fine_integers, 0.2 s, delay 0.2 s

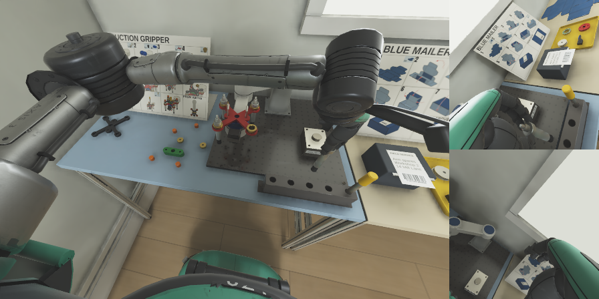R 478 -213 498, 0 0 -100, 100 0 0, 96, tips 15 -12 123, 21 106 124, 4 106 125, -13 107 122, -28 104 102. L 400 -158 193, 1 -1 -100, -76 64 -1, 13, tips 15 -33 124, 24 -62 125, 6 -59 126, -9 -41 58, -21 -40 52. Base. Head 11 45. Camera 139 16 481, 59 14 -80, 19 -98 -3
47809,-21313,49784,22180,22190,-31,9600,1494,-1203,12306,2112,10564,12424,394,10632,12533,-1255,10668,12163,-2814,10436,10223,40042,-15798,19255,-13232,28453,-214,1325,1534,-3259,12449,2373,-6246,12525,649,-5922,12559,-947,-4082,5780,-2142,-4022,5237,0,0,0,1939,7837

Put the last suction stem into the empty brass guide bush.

47775,-21292,49810,22176,22184,-37,9600,1492,-1200,12307,2113,10562,12425,393,10631,12533,-1256,10666,12164,-2815,10434,10224,43467,-7079,23925,-13223,28438,-64,0,1597,-4406,12109,2296,-5834,12407,550,-5324,12260,-1049,-4172,5612,-2149,-4151,5084,1,3,1,1938,7835
